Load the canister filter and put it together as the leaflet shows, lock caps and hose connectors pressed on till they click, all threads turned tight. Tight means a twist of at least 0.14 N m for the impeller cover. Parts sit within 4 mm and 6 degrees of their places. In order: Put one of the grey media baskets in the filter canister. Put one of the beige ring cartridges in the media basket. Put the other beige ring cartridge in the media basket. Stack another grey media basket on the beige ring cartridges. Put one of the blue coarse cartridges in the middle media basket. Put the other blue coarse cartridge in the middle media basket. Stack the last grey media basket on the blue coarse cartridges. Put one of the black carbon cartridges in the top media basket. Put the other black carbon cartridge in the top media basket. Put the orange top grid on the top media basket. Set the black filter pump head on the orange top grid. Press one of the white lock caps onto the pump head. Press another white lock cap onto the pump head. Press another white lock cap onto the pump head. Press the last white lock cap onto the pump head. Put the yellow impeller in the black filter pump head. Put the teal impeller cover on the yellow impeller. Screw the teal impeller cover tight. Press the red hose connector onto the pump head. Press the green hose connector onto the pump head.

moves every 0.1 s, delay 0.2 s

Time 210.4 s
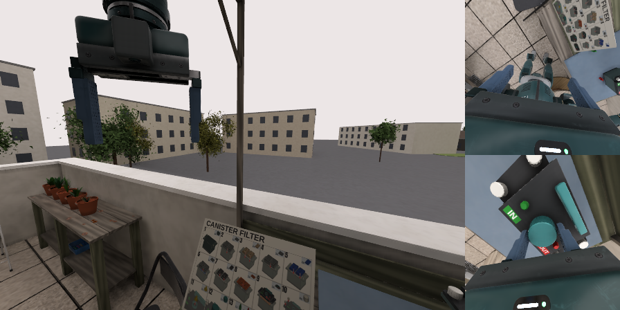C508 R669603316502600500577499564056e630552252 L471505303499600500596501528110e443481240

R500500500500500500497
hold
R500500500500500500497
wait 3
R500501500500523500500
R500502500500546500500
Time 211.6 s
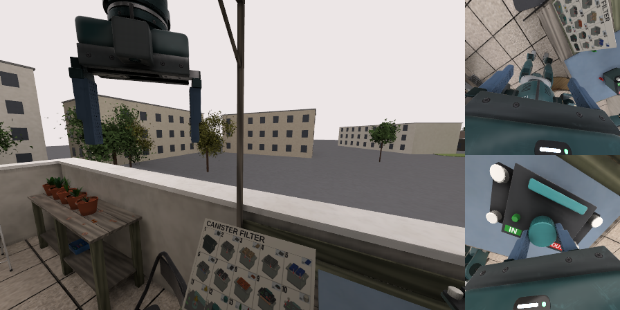C508 R669603316502600500600498505051e630552252 L471506303499600500596501528110e443481240

R500502500500554500500
R500502500500554500500e500501500
R500502500500554500500
R500502500500554500500
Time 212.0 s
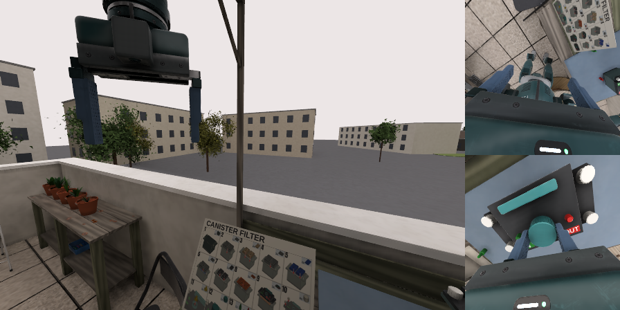C508 R669603316502600499564498423051e630552252 L471505303499600500596501528110e443481240

R500502500500553500500e500501500
R500502500500553500500
R500502500500554500500
R500502500500554500500e500502499
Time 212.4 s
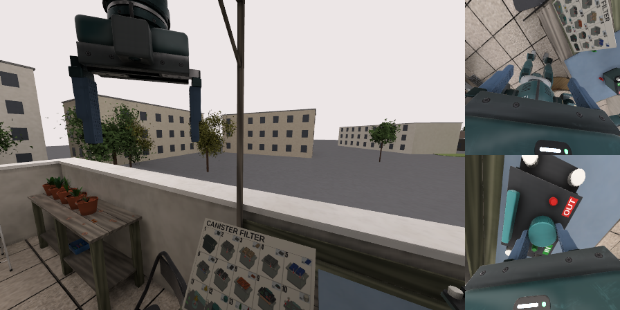C508 R669603316502600499497499400051e630552252 L471505303499600500596501528110e443481240

R500502500500554500500
R500502500500554500500
R500502500500554500500
R500502500500550500500
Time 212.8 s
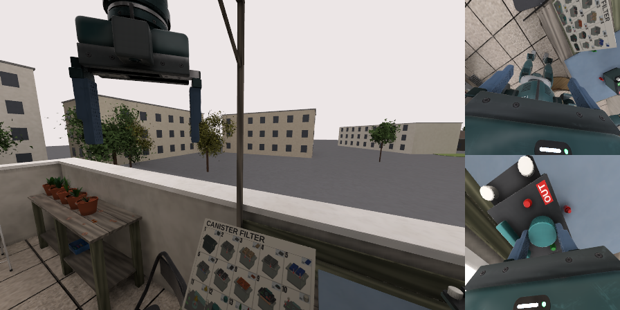C508 R669603316501600499425500434051e630552252 L471505303499600500596501528110e443482240

R500502500500531500500e500502499
R500501500500512500500
R500501500500503500497
hold
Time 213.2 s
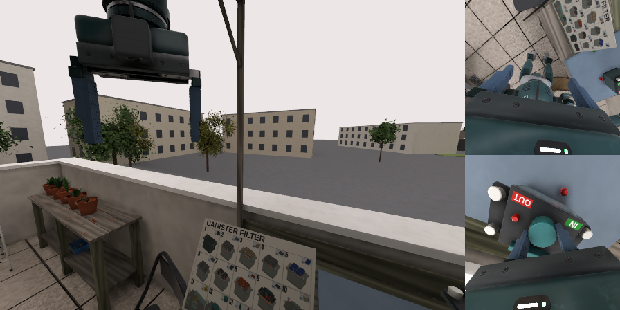C508 R669603316501600500401501486051e630552252 L471505303499600500596501528110e443481240

hold
hold
R500501500500500500511
hold
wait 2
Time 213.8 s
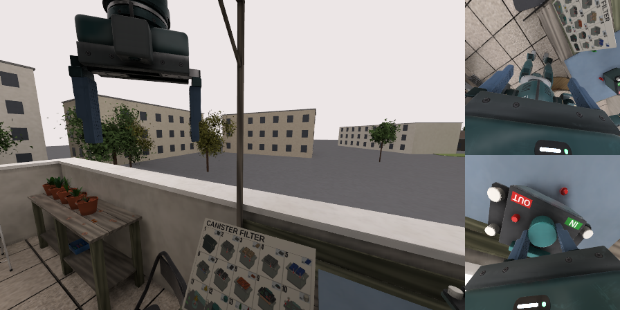C508 R669603316501600500401501486056e630552252 L471505303499600500596501528110e443482240

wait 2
R500481500
R497465498501501501500
R483470488508503501500
R469482478515505501500e499506442
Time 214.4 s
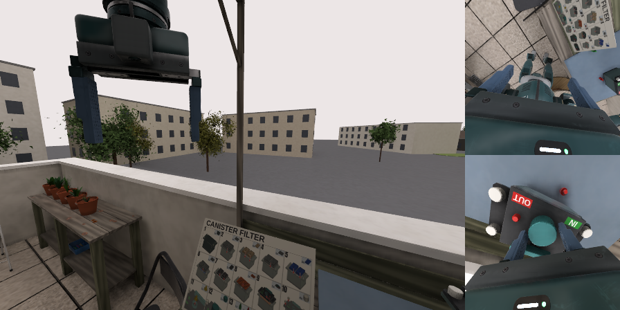C508 R669600316501600500401501486062e629552252 L471505303499600500596501528110e443482240

R462495472518506502500e492516428
R459507471519507502500e483521428
R469528480514505502500e482523445
R485549492e489520474
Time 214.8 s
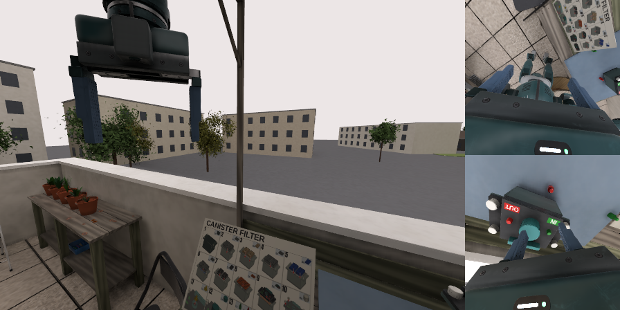C508 R657591308501598518400502493062e628554231 L471505303499600500596501528110e443482241

R496561500e495518492
R499562501e497515497
R500553500e498512499
R500541499e499510501
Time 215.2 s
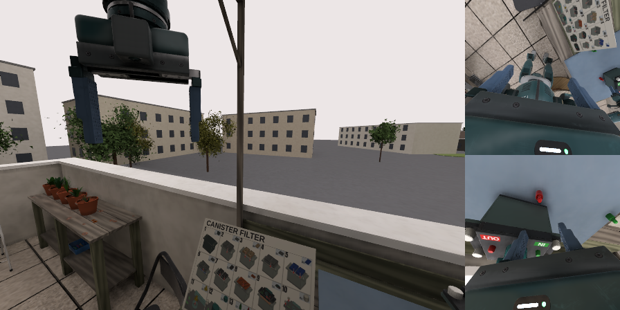C508 R649610303501595530400501498062e623563216 L471505303499600500596501528110e443482240

R499525500
R500509500
hold
hold
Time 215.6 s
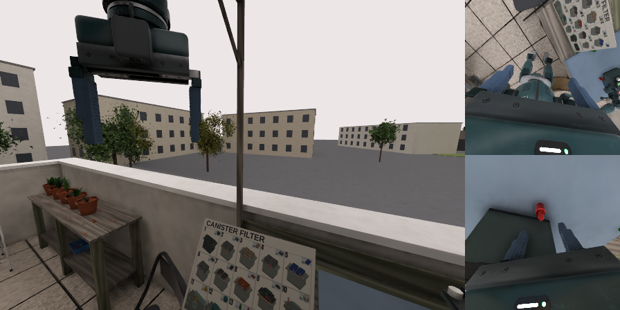C508 R649629303500595530400501498062e622567217 L471505303499600500596501528110e443481240

hold
hold
R500510500500500500478
R500519500
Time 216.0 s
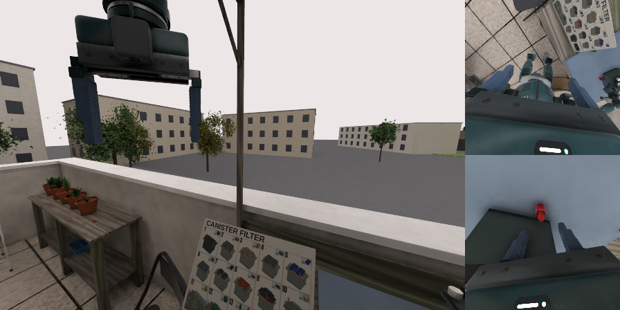C508 R649629303500595530400501498062e622567217 L471505303499600500596501528110e443481240

R500522501
R500523500e499509502
R500523500
R500522500
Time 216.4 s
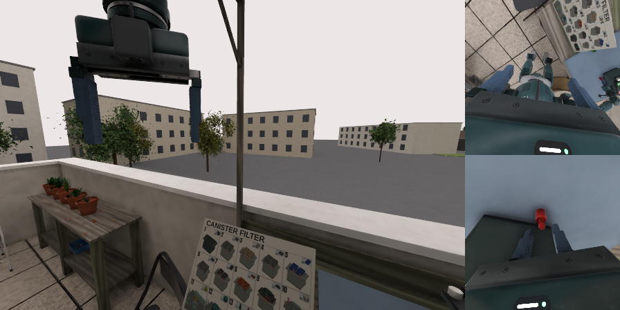C508 R649637303500595530400501498040e622569218 L471505303499600500596501528110e443482240

R500520500
R500516500
R500509500
R500503500
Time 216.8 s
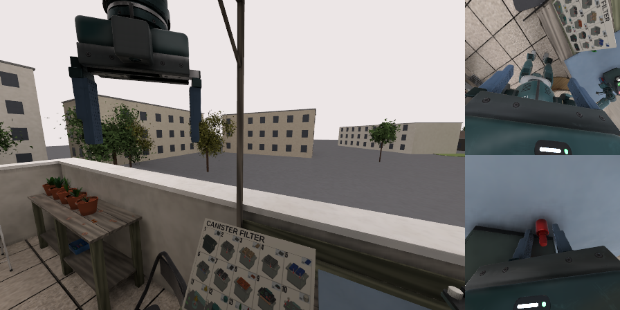C508 R649647303500595530400501498040e622572220 L471505303499600500596501528110e443481240

hold
hold
R500500500501500500460
hold
R500500500500500500500
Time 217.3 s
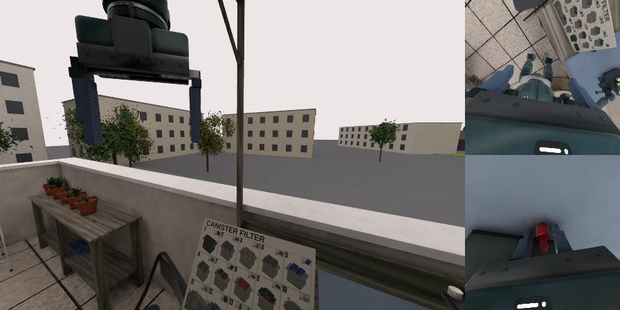C508 R649648303500595530400501498040e622572220 L471505303499600500596501528110e443481240

hold
hold
hold
hold
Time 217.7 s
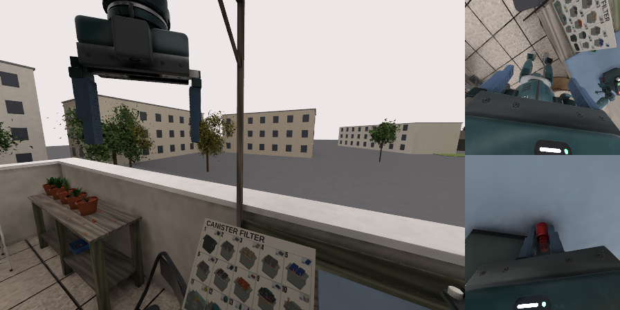C508 R649648303500595531400501498023e622573220 L471505303499600500596501528110e443481240

hold
R500490500e499499497
R500478500e499496495
R499464499e500488493
R500452499e500484492
R500444500e500486494
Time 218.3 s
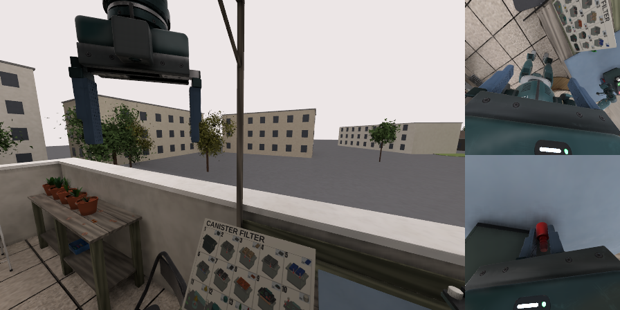C508 R649641303500595531400501498023e622572219 L471505303499600500596501528110e443481240

R500441501e501486497
R501441501e502485500
R503441501e503485503
R511443503e506486511
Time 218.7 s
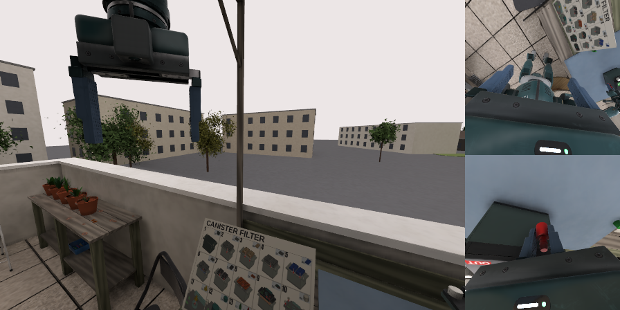C508 R649616303501595531400501498023e622565216 L471505303499600500596501528110e443481240

R521447505500501500500e508485517
R534458508e510486525
R545471511500501500500e511489533
R550494512500502500500e510494535
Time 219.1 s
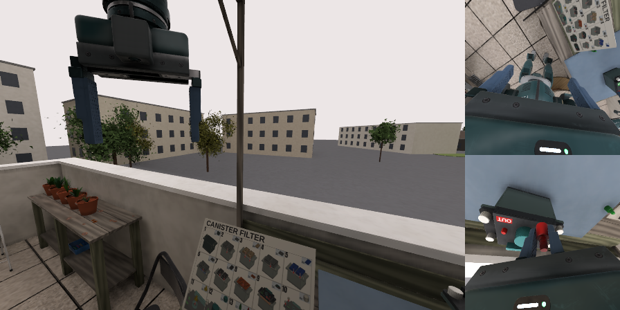C508 R656592304501595531400501499023e624558220 L471505303499600500596501528110e443482240

R550515512
R538526509500502499500
R524527505
R512516502
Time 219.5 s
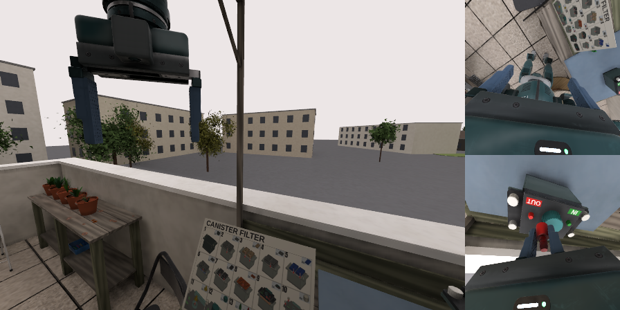C508 R676591309500595531400500500023e629555235 L471505303499600500596501528110e443481240

R504505500
hold
hold
R500504500
R500508500
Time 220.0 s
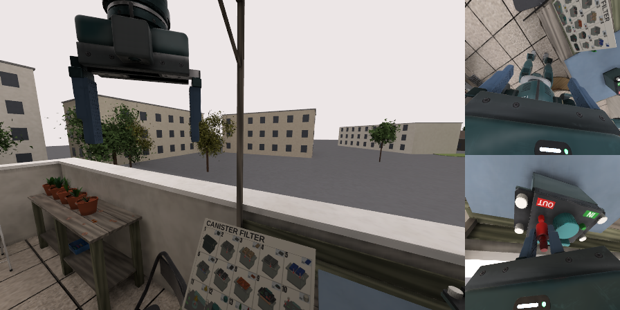C508 R681597309502595530400501501023e629556239 L471505303499600500596501528110e443481240

R500509500
R500509500
R500509500
R500510500500499500500
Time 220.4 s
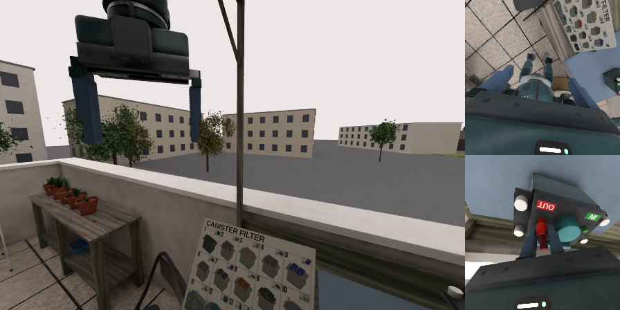C508 R681600309502595530400501501023e629556239 L471505303499600500596501528110e443481240

R500511500500492500500
R500513501500485500500e500507508
R500516501499482500500
R499519502499481500500
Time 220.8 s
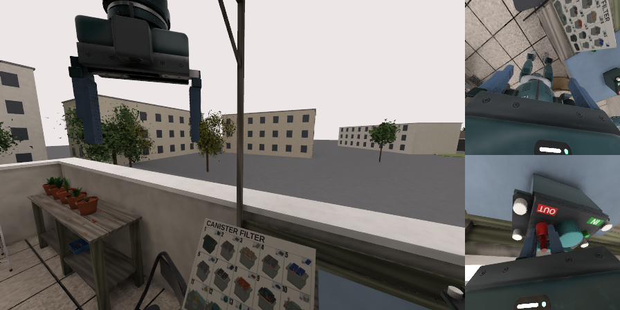C508 R681603310500595531400501496023e630557239 L471505303499600500596501528110e443482241

R499519502498481501500
R499518502497481501500
R499516502497481501500
R499514501498482500500
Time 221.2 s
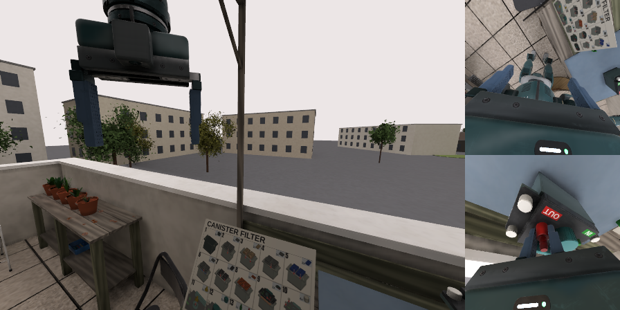C507 R682606310493595531405503470023e630559244 L471506303500600500596500528110e443481241

R500511501499487500500
R500507501
R500502500
R500499500
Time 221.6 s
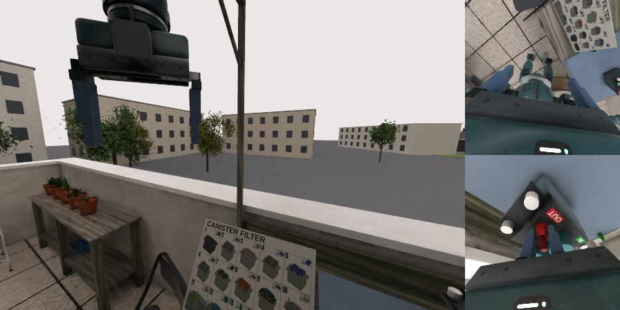C508 R681606310486595527413501450023e630558250 L471506303500600500596500528110e443481241

R500498500
hold
hold
R499498500499500500511
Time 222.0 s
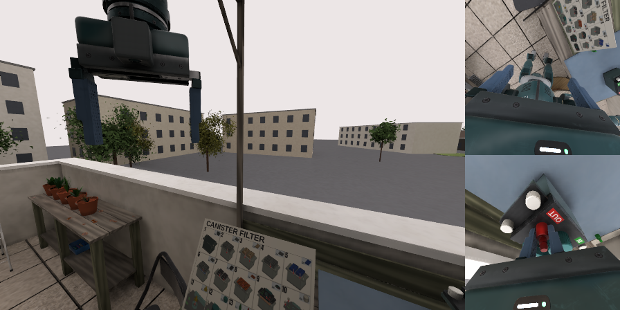C508 R681605309485595527414501449023e629557249 L471506303499600500596501528110e442481240

hold
hold
hold
hold
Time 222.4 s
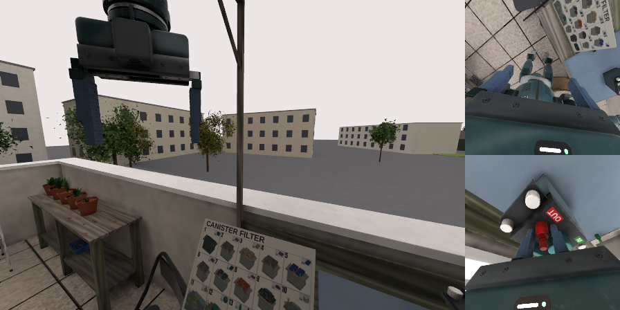C508 R680605309485595526414501449034e630557249 L471506303499600500596501528110e443481240

hold
hold
R500482500500500500507
R498463500500499500500e501494503
R490454502499497499500e499493504
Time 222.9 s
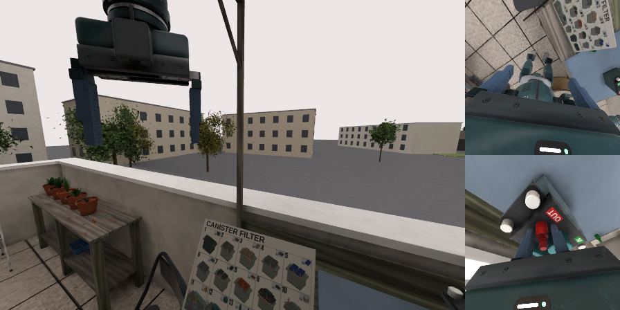C508 R680604309485595526414500449034e630557249 L471506303499600500596501528110e442481240

R479456506499494499500
R463476512498489498500
R449499515496486497500
R444513516496484497500
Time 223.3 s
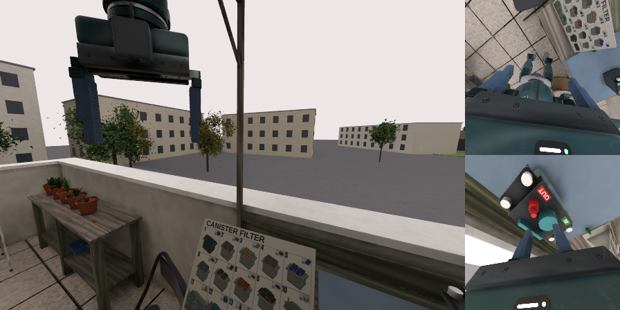C508 R674585312485596524418501443041e630554250 L471505303499600500596501528110e443481240

R444520516496484498500e501505492
R445524517497485498500e501504498
R446526517497485497500e501502502
R447527516497484497500e501501507
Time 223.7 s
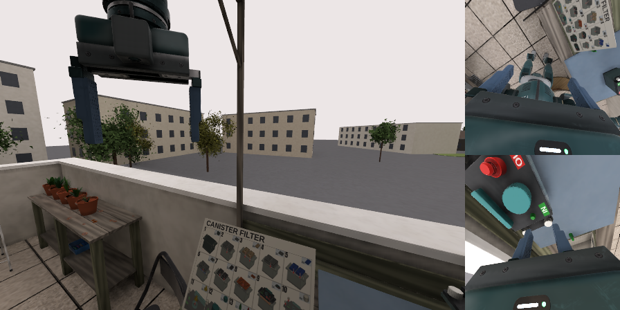C508 R650591319485598515434501425041e630555245 L471505303499600500596501528110e443481240

R447527516498485497500e501500512
R448528516498485497500e501499517
R449528516498485496500e500499522
R449527516499485496500e499499527
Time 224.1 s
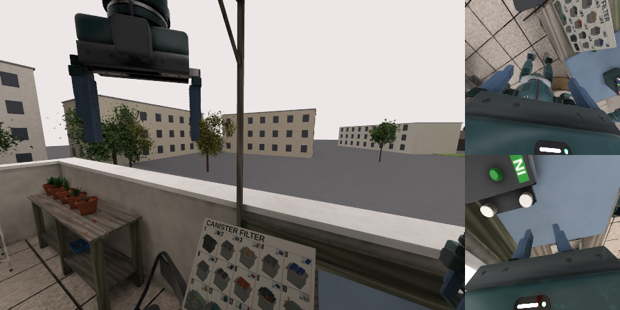C508 R626603327488599507453501412041e630555248 L471505303499600500596501528110e443482241

R449527516499485496500e497500531
R449527516499486496500
R449527517499486496500
R449526517499485496500
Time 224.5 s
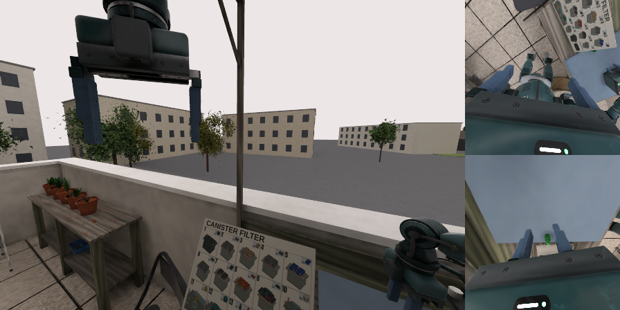C508 R603615334493600502475501403041e629555260 L471505303499600500596501528110e443481240

R451525516500486496500
R459521514500488497500
R470516510500491498500
R484509505
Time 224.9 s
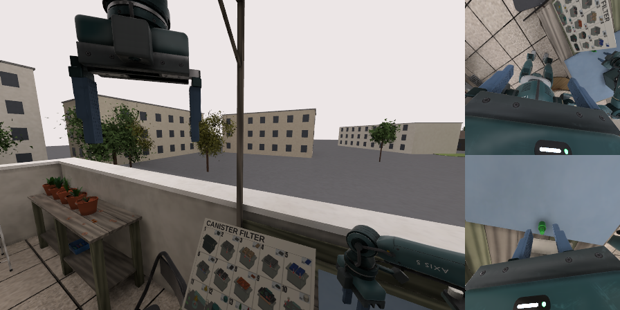C508 R581627342499600500496500400041e623556278 L471505303499600500596501528110e443481240

hold
hold
R501499500500499500500
hold
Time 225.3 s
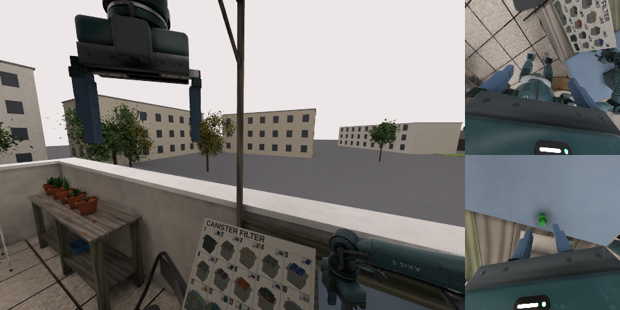C508 R575630344500600500502500400041e620558286 L471505303499600500596501528110e443482240

hold
R500514500
R500528500
R500534500
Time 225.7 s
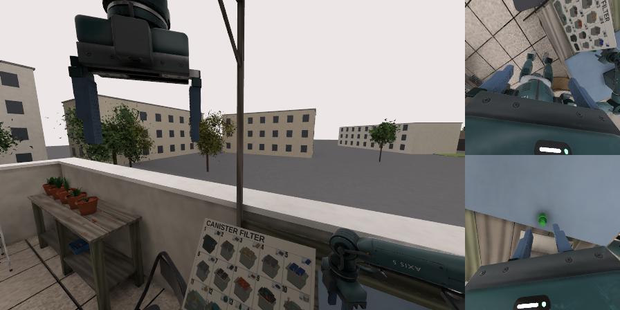C508 R576631344500600501503501400041e620558286 L471505303499600500596501528110e443482240

R500532501e495504508
R500527500
R500520500
R500511499
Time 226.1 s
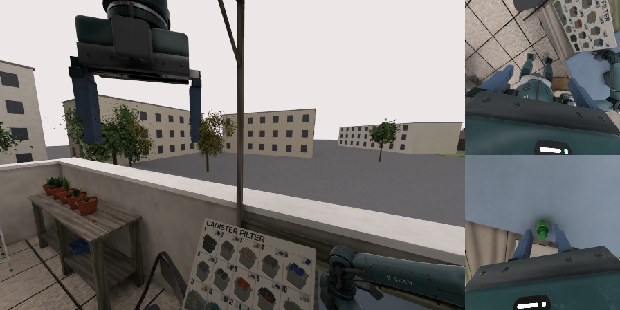C508 R576645344500600500503500400041e618561289 L471505303499600500596501528110e443482240

R500503500
hold
hold
R500500500500500500460
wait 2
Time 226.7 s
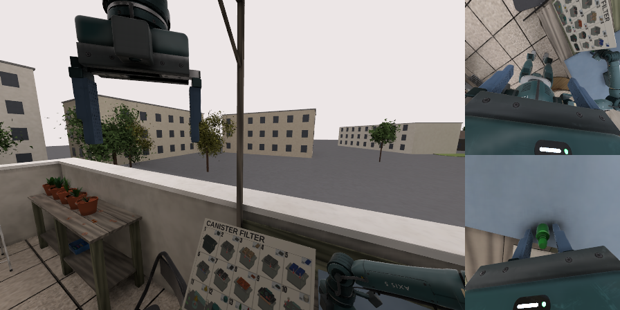C508 R575649344500600500503500400041e617562291 L471505303499600500596501528110e443481240

hold
hold
hold
hold
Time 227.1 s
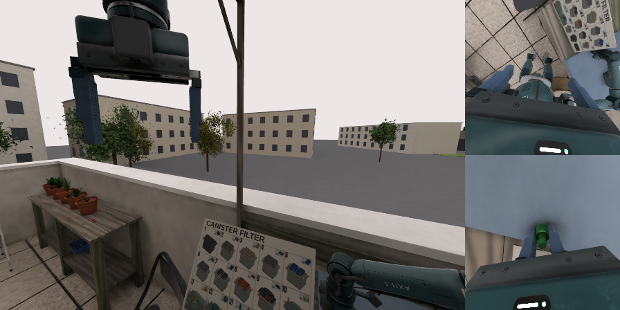C508 R575649344500600500503500400023e617562290 L471505303499600500596501528110e443481240

hold
R500490500
R500478500
R501464500
R500453500
R500446500
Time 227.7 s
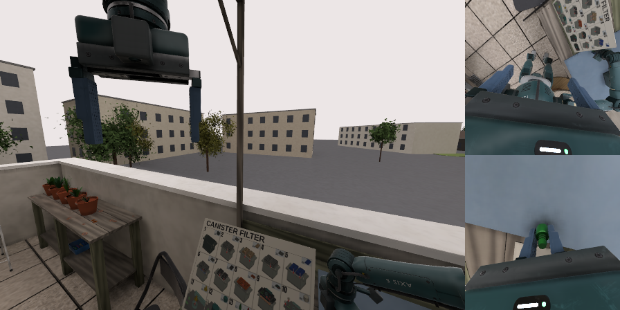C508 R576645344500600500503500400023e618561289 L471505303499600500596501528110e443481240

R500443500
R502442499500501500500
R508443498500502500500
R522452494499504500500
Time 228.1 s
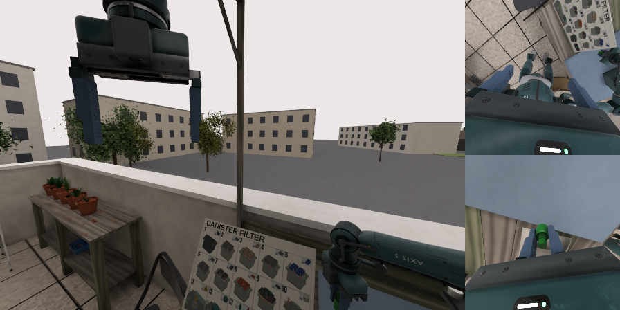C508 R576621344500600501503501400023e620557285 L471505303499600500596501528110e443482240

R537464491499506500500
R549479488500508500500
R555490486500510500500
R557496486500510500500
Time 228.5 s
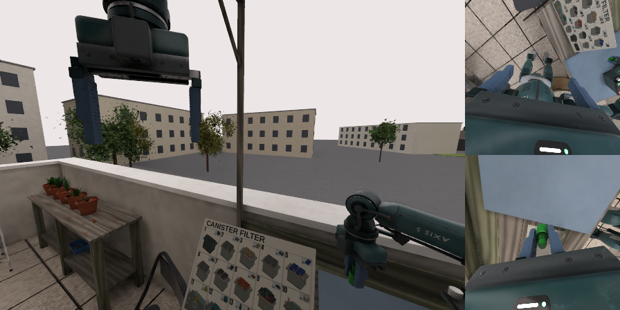C508 R585600342500600500497500400023e624554278 L471505303499600500596501528110e443481240

R557497486500510499500e507505471 Le501500500
R557496486500510499500e505507475
R557496486500510500500
R557497486500510499500
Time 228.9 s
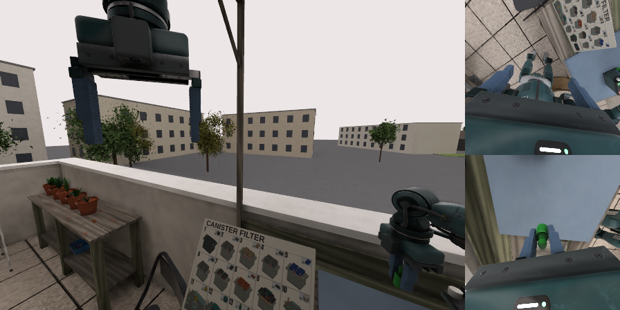C508 R610597335500600501481501402023e628555264 L471505303499600500596501528110e443481240

R557498486500510499500
R557500486500510499500
R554503486500509500500
R544507489500507499500e499503499
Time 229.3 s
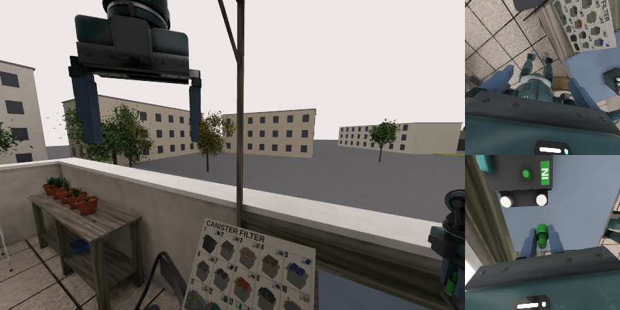C508 R636595328501600500466501406023e629556255 L471505303499600500596501528110e443481240

R531509493500506499500
R515506497
hold
hold
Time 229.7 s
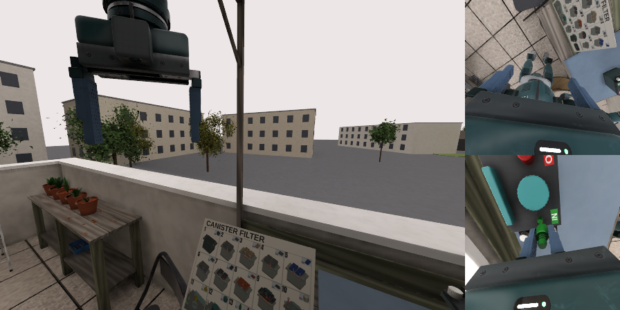C508 R655598323501600500456500410023e629557254 L471505303499600500596501528110e443481240

hold
hold
R500504501
R500508501
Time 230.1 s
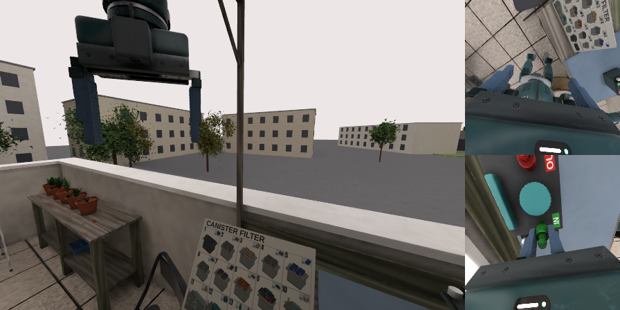C508 R656598323501600500455501411023e629557254 L471505303499600500596501528110e443481240

R500509500
R500509500
R500510500
R500510500500501500500
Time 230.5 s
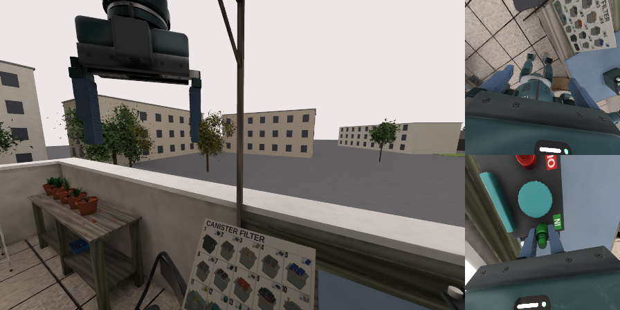C508 R656602323501600500455501411023e629557253 L471505303499600500596501528110e443481240

R500511500500508500500
R500512500500515500500
R500515500499518501500
R500518500499518501500
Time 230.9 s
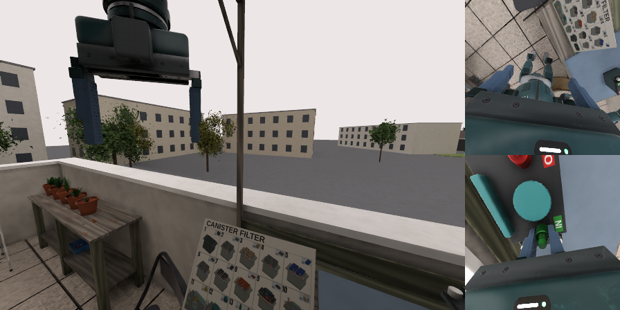C508 R657605323502600501448501415023e630557253 L471506303499600500596501528110e443481241

R500516500499518501500
R500515500499519501500
R501514499499519501500e500504499
R501513499499518501500
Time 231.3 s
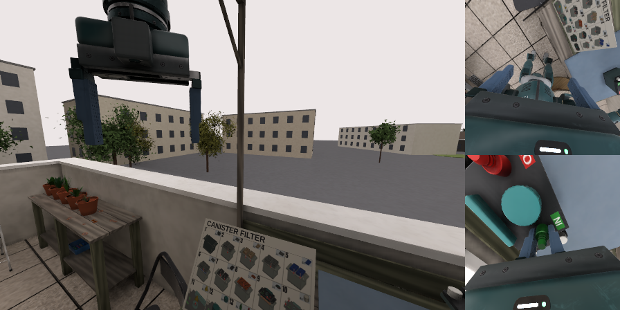C508 R657607324502600501427502432023e630557254 L471506303500600500596500528110e444481241

R500509499499512501500
R500505499
R500500499
R500496499
